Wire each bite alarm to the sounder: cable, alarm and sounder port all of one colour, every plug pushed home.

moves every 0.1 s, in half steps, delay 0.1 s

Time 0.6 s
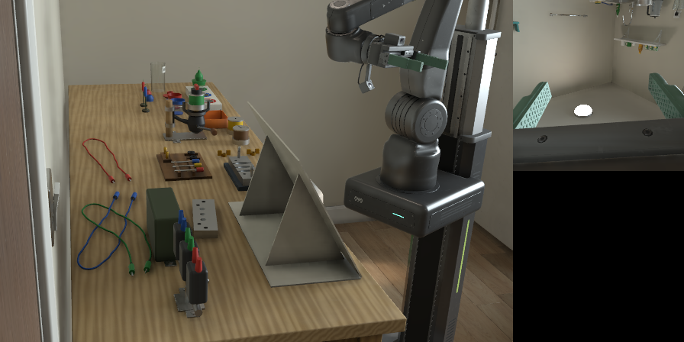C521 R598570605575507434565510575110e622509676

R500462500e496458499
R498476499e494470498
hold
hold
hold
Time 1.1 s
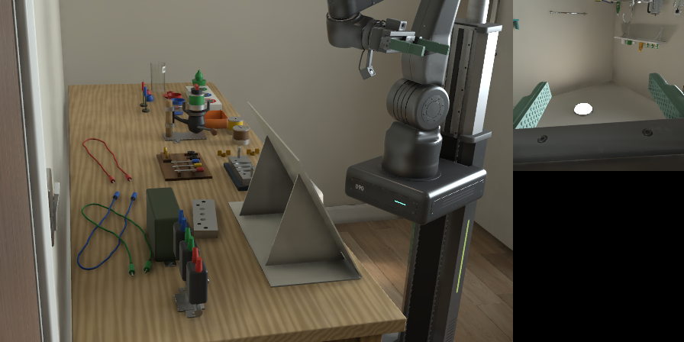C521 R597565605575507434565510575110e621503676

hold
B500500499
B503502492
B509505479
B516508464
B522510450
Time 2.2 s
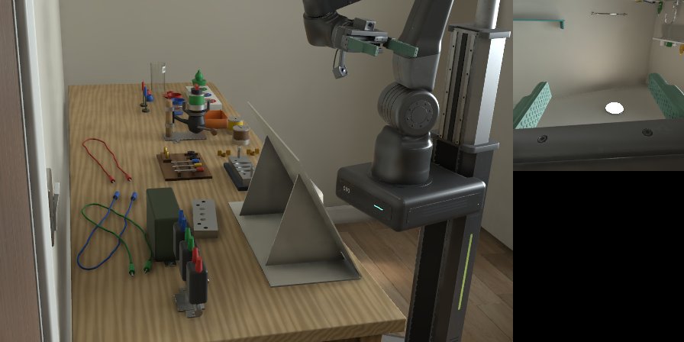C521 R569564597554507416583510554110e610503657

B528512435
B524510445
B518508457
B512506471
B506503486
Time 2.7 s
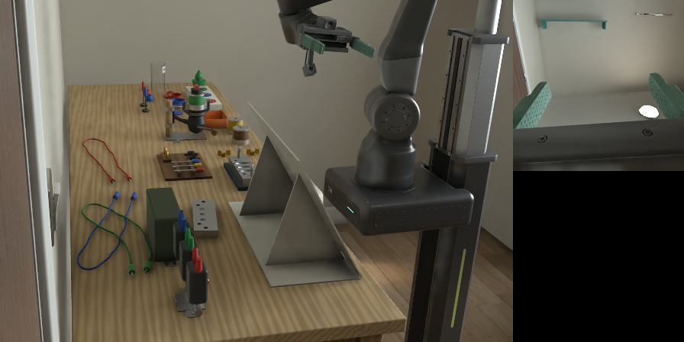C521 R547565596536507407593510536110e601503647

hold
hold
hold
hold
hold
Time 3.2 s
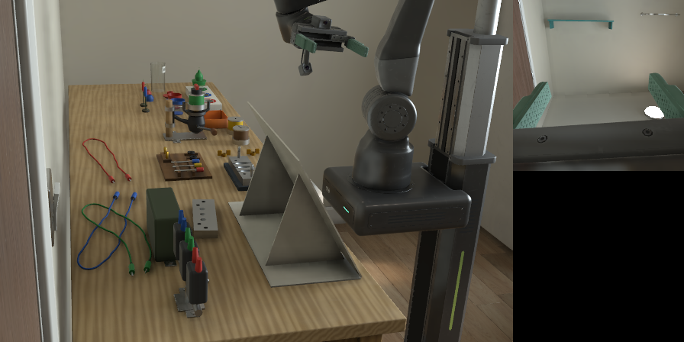C521 R546564596534507406593510535110e601503647

R493506497500496504460
R483512493503490510460
R471518491504482512460
R464524488504478517500
R458532486505474521460
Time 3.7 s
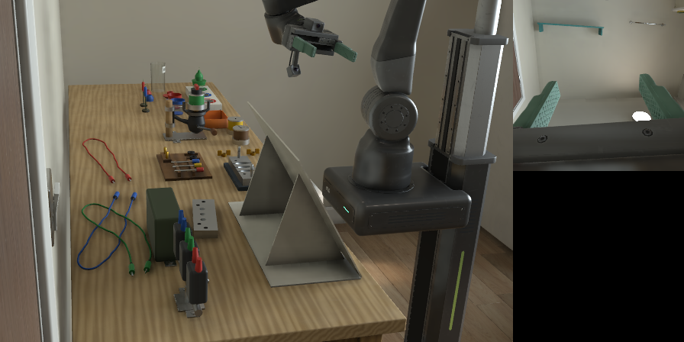C521 R541568595544513411587518546070e589502648

R455536482506472524462
R453538482506472524500
R451538483506472524500
R451538483504470523500
R451540483504470523500
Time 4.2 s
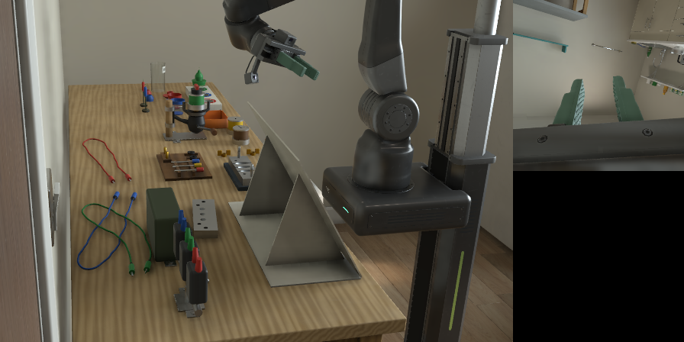C521 R528578590562528426566532568032e565504643

R453540484503472525500
R453540484505472526500
R451540483506470524500
R449542482504470523500
R451542483504470523500
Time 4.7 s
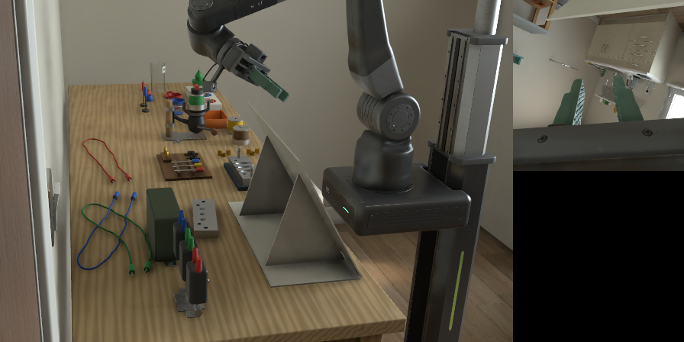C521 R514589585572545447537540584032e548509634

R451542483503470525500
R451542483503470525500
R448542484504470523500
R448542484504470523500
R449544482502470522500
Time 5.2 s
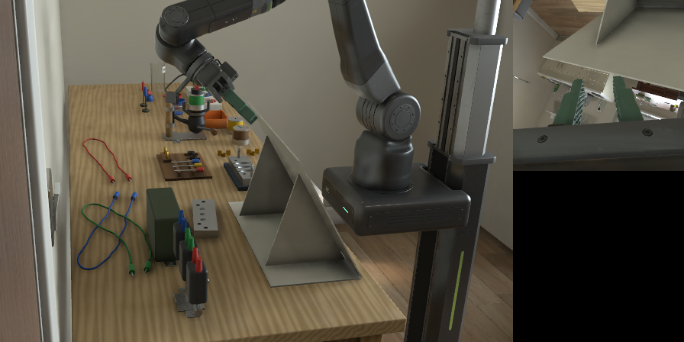C521 R500601581572562469503542591032e535517623

R449544482502470522500
R448544484505470521500
R447542481505468521500
R447544481505468521500
R445544481505468521500
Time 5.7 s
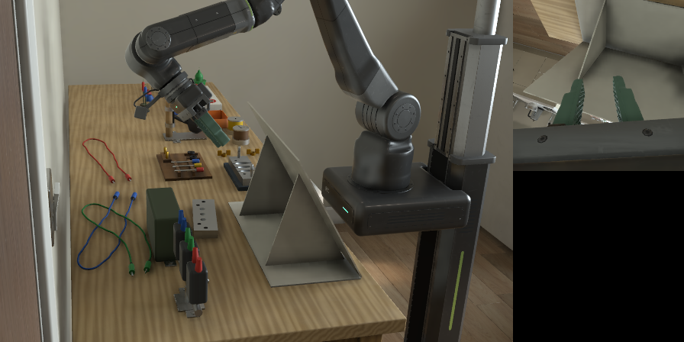C521 R485613575565576492469536588032e526527611

R445544481505468521500
R446542479503468520500
R446544479503468520500
R445544476505468521500
R446544474505468521500
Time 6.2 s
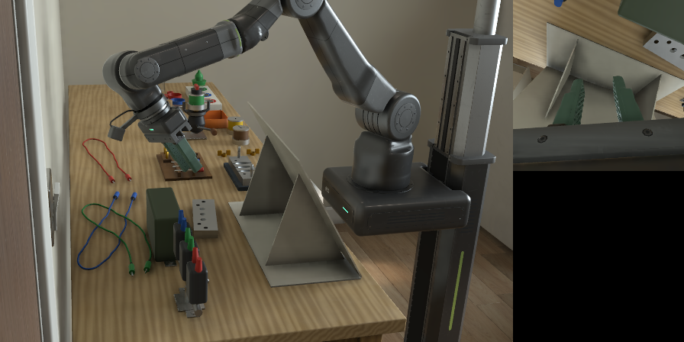C521 R470625569549586512438524575032e519539599

R446544472505468521500
R446544472505468521500
R447544471505466519500
R449544467503468519500
R456538470504472517500
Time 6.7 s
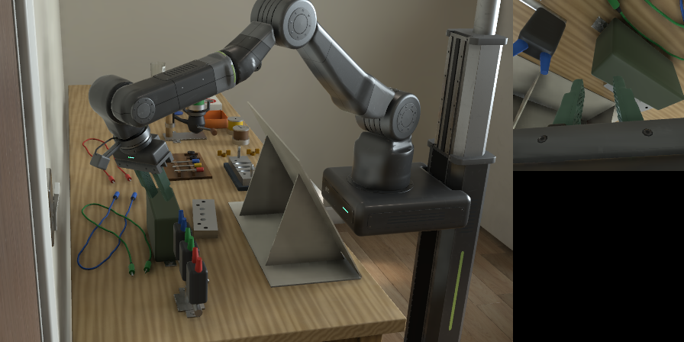C521 R455637561527592528416509553032e515552588

R465530475503476514500
R476522480502482512500
R485516488502488507500
R493508495
hold
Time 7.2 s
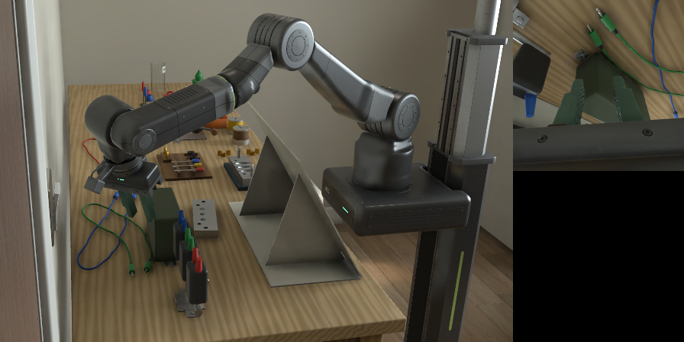C521 R449643556515593533408501540032e514559583

R501496503499500502500
hold
hold
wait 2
R502498505
R502496505
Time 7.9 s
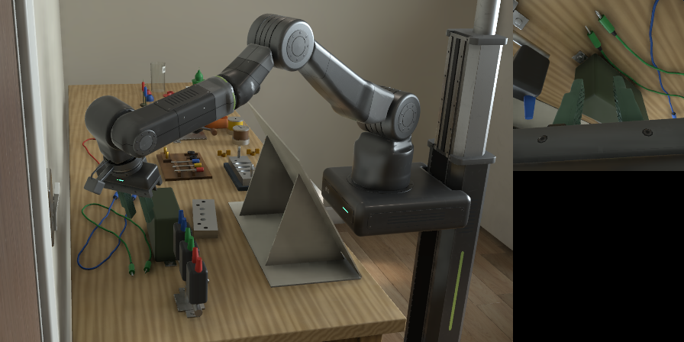C521 R449643556514593533408500540032e515558583

hold
R503498503
hold
hold
R502516505490502505500
R505538510481502510500
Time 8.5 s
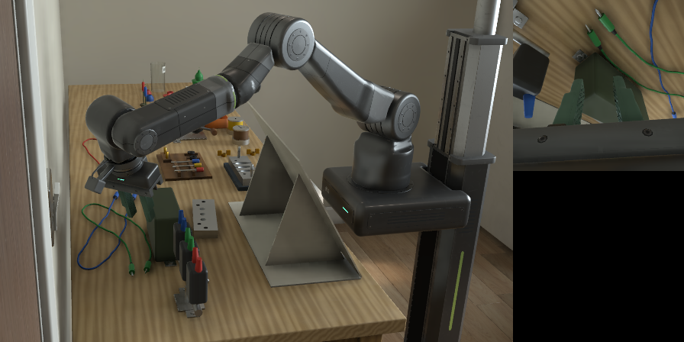C521 R449644556514594531409500541032e515557584

R509556516476504512500
R509568514474504511500
R506576513479502509500
R503576508486502508500
R504566506492502503500
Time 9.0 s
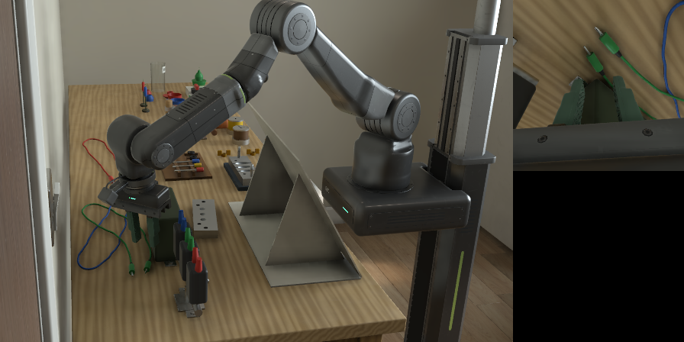C521 R450663559506599512410500543032e515553588

R504552506
R502538505
R503528503
R501516503
R501510503
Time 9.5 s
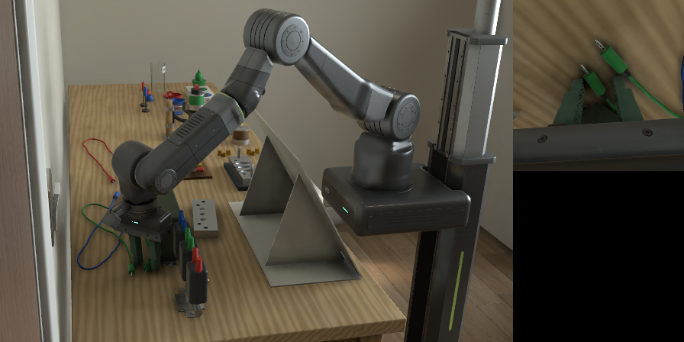C521 R451673559505599511410500544032e513557586

R501506503500500500468
hold
hold
hold
hold
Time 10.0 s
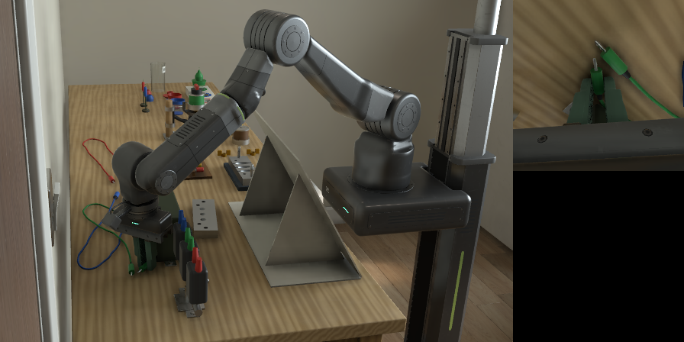C521 R451673559505599511410500543011e512557586

hold
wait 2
R501488503
R501466503
R503436503
R504414501
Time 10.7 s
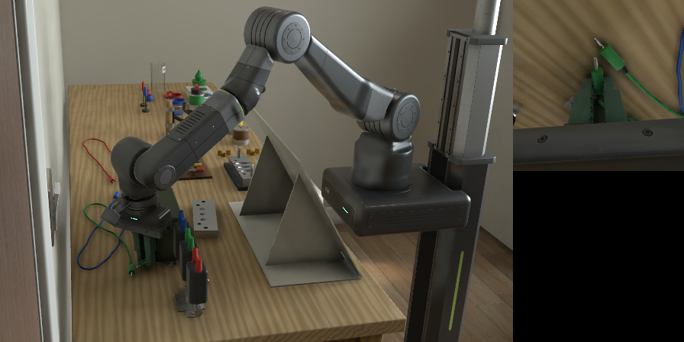C521 R451666559505599511410500543011e514553588

R488404491497504503500
R476404480493512506500
R492414482491524505500
R521426491492532503500
R550444505493536502500
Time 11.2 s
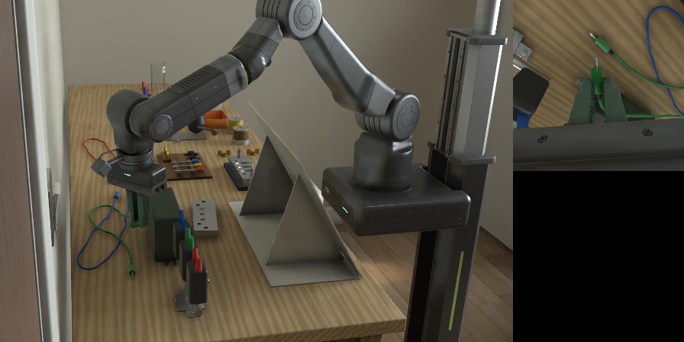C521 R450643556503600505418499557011e521542593

R566462513494538498500
R576478526498538495500
R581492534498538493500
R584506544500536494500
R582522547502536494500
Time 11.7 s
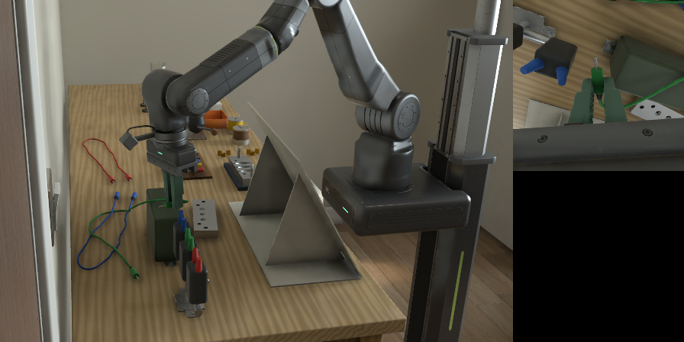C521 R469639563507600501442503582011e532528600

R571542549504538495500
R555558552506536496500
R532564549506532496500
R509560542505526498500
R492548531503518499500
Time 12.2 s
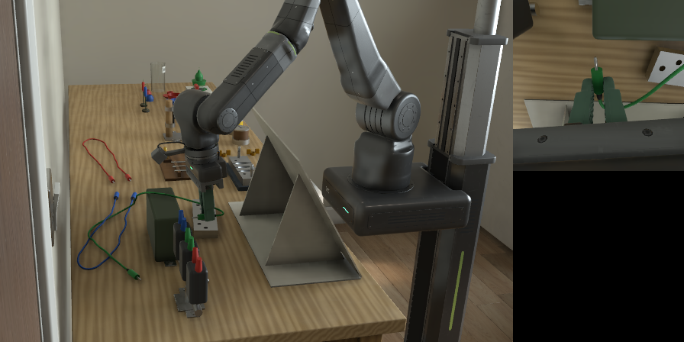C521 R481653575511599503470501595011e532528601

R486530518503512499500
R490514509
R499502504500502500500
hold
hold
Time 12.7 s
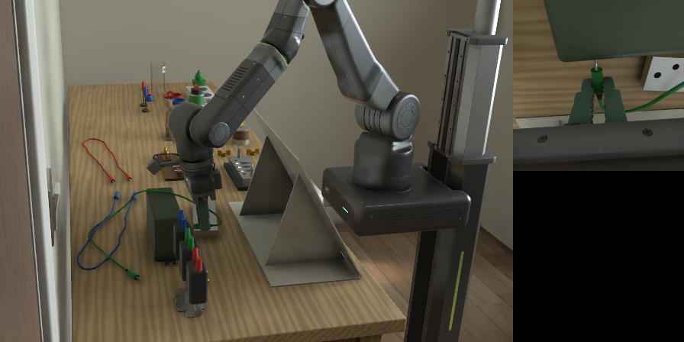C521 R479658577512599503475500597011e528530601

hold
R499508504
R498518506
R496522505
R496518505
R494510504
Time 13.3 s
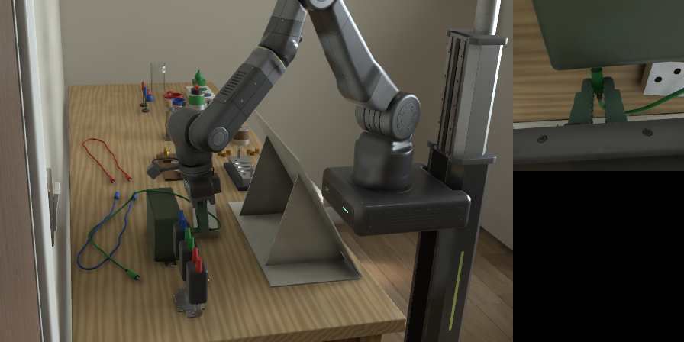C521 R478662578512599503475500597011e526533600

R493504502
R494500500
R494500500
R492498499
R489498500
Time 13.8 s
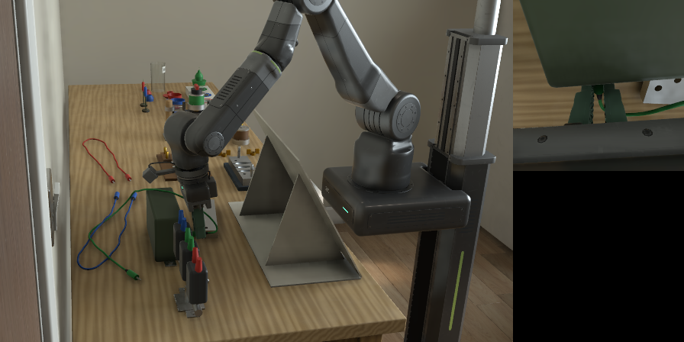C521 R476663578512599503475500597011e524534599

R487498499
R488498497
R490498498
R490498498
R492498499
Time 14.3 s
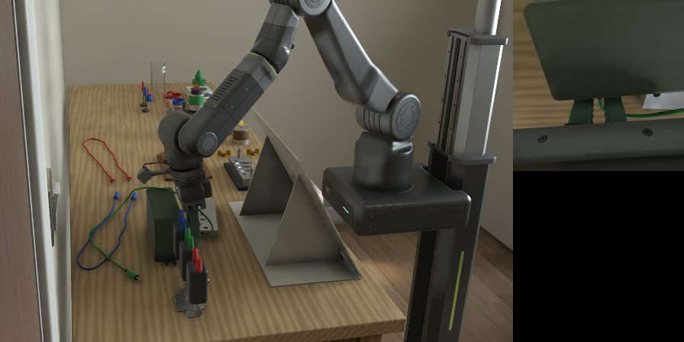C521 R474663577513599503475500597011e523535599

R492498499
hold
hold
R488498497
R482498497
R480498496
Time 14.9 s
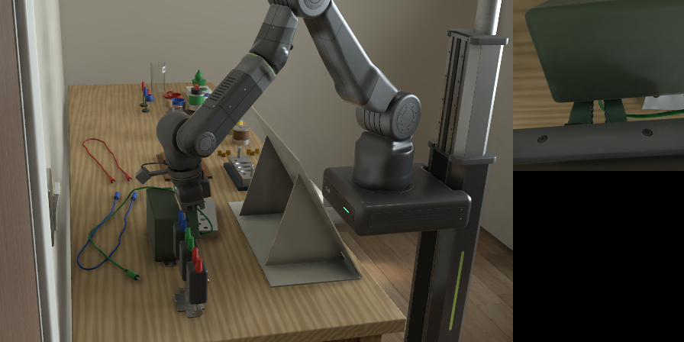C521 R473663577513599504475500597011e522536599

R480498496
hold
hold
R490498498
R494498500
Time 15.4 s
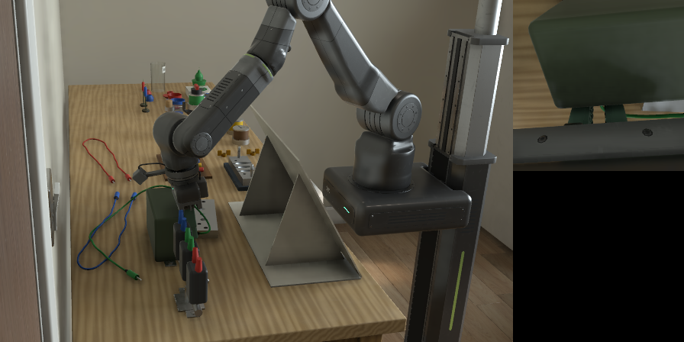C521 R472663577514599504475500597011e522536599

R499498502
R502498501
hold
R501498503
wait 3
R499498502499500502519
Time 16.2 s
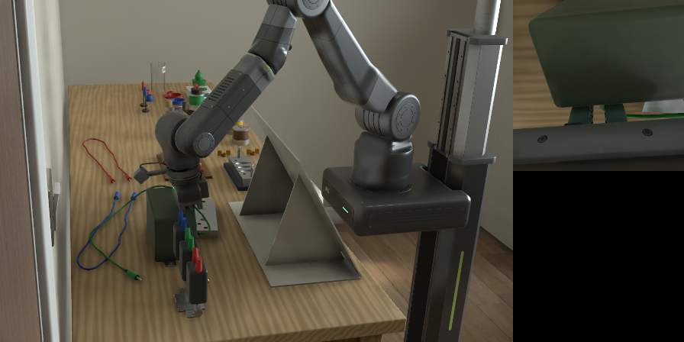C521 R472663577512599503475500597011e523536599

hold
hold
hold
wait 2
R502496501
R506480502
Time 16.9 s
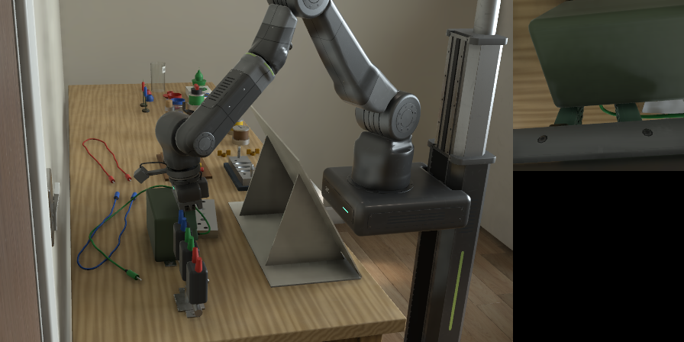C521 R472663577511599503475500597030e523535599

R509462504
R509440504497496501500
R506428500494488500500
R497432497488478502500
R486448492484470502500
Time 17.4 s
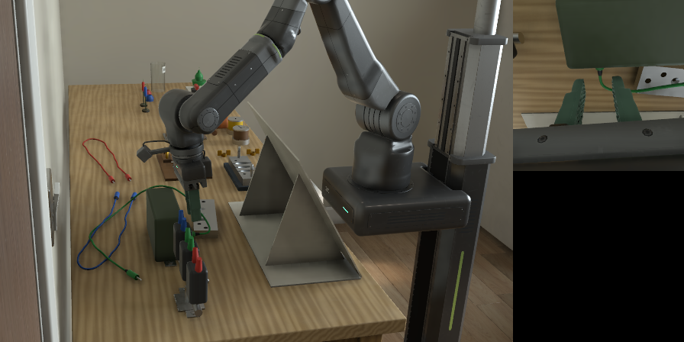C521 R473648576511599499467504594030e530527605

R478464489484468502500
R475476486484468502500
R474482485481468503500
R473486487481466505500
R472492489483466506500
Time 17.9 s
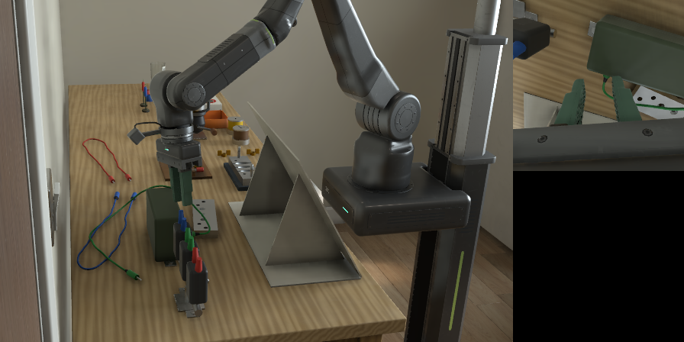C521 R466642573510599487440517578030e528526608

R471496486483468506500
R471498486483468504500
R471496486481468505500
R470500488481468505500
R472502489483468506500
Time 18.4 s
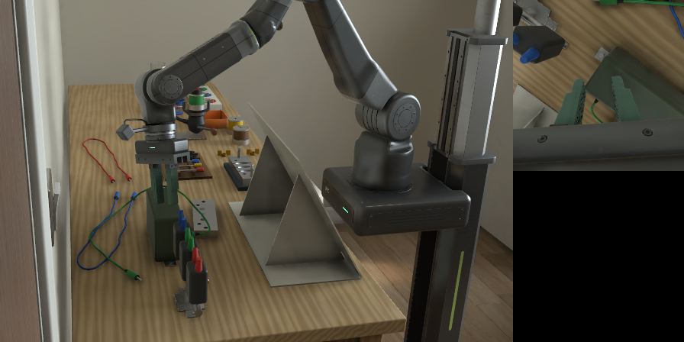C521 R458641569511596474419524553030e523530609

R473504487483468506500
R473506487482468508500
R475506488482468508500
R477508489482468508500
R477510489480468507500
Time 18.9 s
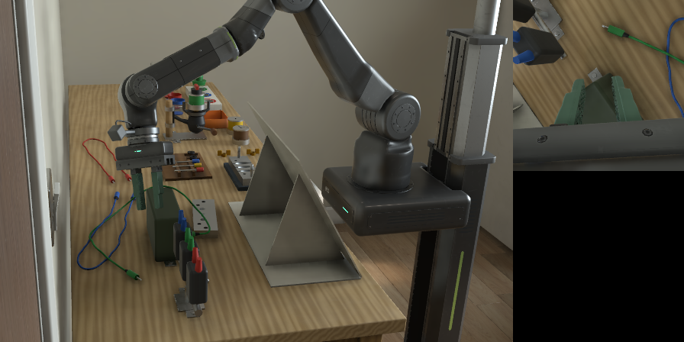C521 R450643565515591462406525523030e515536610

R477512489480468507500
R476514490482470508500
R480516492482470508500
R482518491479468509500
R484518492479468509500
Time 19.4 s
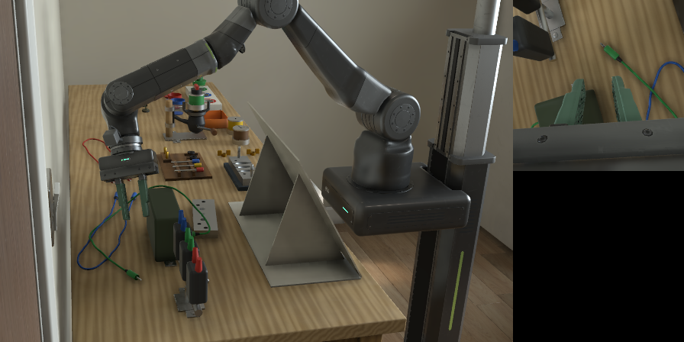C521 R444648562522585452402519490030e507545611

R485520494482470508500
R485522494482470508500
R488522493481470510500
R487522495481470510500
R489518496482474508500
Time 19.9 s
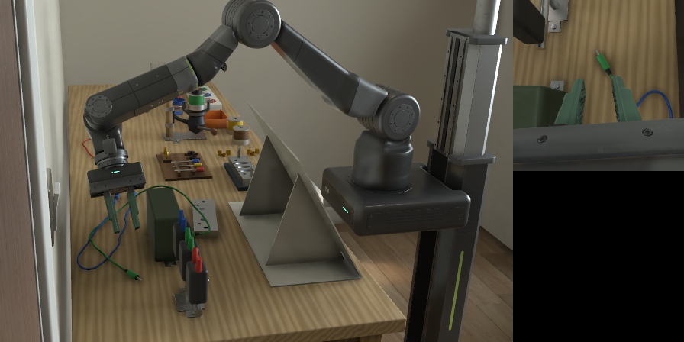C521 R440654560530578445408507460030e499555611

R493516497485480505500
R496510499490484505500
R498506499492490503500
R500504500
R500500500500498500500
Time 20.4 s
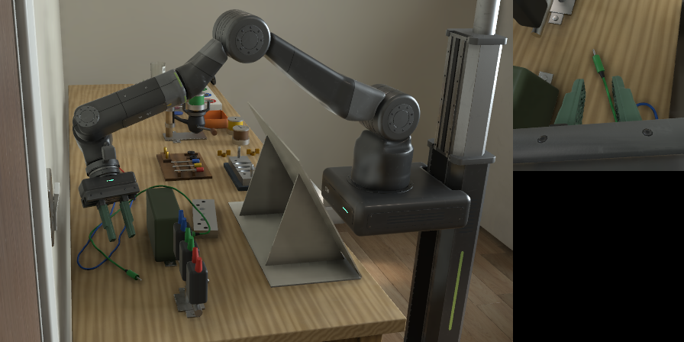C521 R439657559535574442414500449030e495561611

hold
R502498501
hold
hold
R510518487
R517540472499498502500
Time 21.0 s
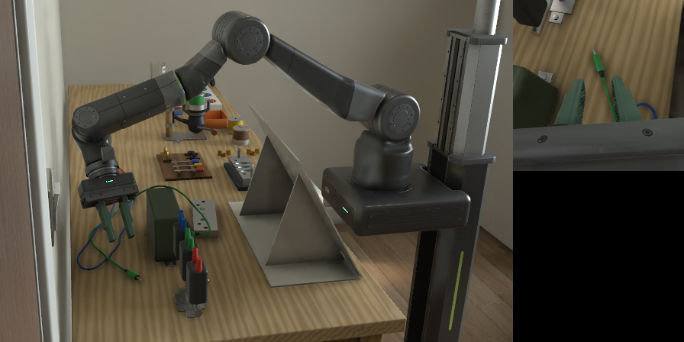C521 R438657559535574443414500448030e495562610

R523552464500496500500
R522548466500496500500
R517536472
R514526482
R511516489
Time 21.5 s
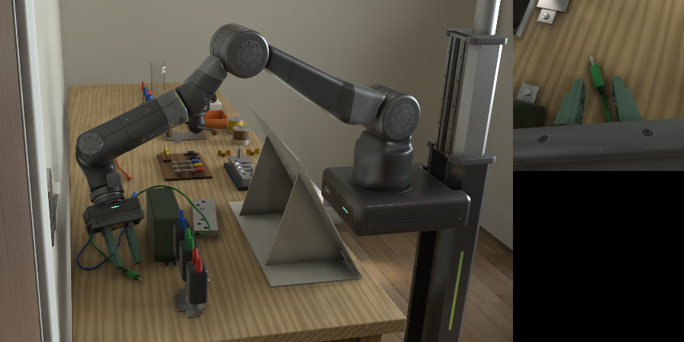C521 R443669550536574444416500446030e494569604

R506508496
R503502499
hold
R502498501500500500470
hold
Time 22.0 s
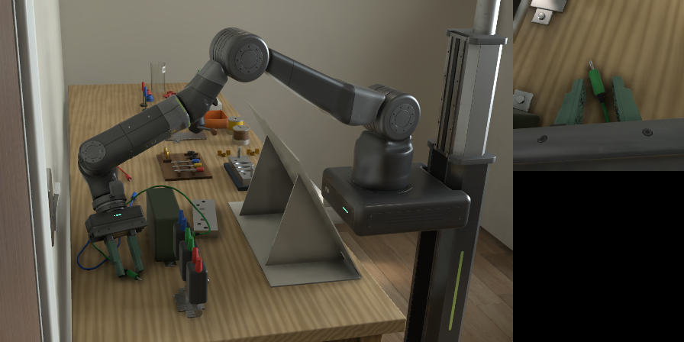C521 R444671549536574444416500446030e494569604

hold
hold
hold
hold
hold
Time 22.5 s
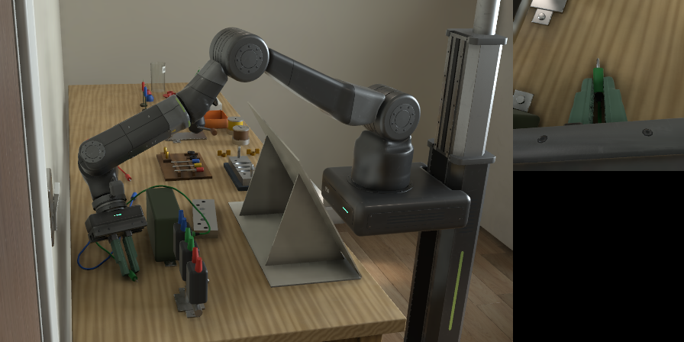C521 R444671549536574444416500446011e494569604

hold
R501480503
R501458503
R506434502502502501500
R510418502506508500500
R517410505514518503500
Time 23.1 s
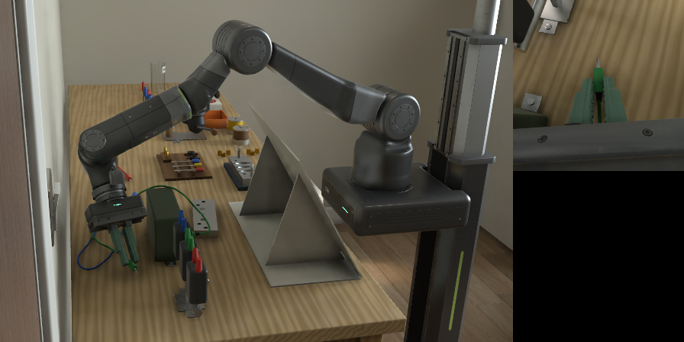C521 R445661549535575444415501447011e499560605

R526410506519524505500
R532420506522528504500
R531432508524530505500
R533442509523532507500
R538444508521532506500
